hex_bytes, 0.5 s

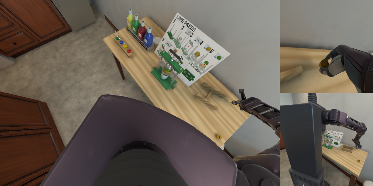R 652 629 139, 1 98 22, 100 0 -2, 13, tips 13 22 104, 13 57 105, 5 37 56, -8 34 51, -18 33 46. Base. Camera 682, 0 95 32, 100 0 0

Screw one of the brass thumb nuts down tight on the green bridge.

B4C4066B28C87FA432FFF8008008008008008008008077E88028047E07FC8077E8800800800
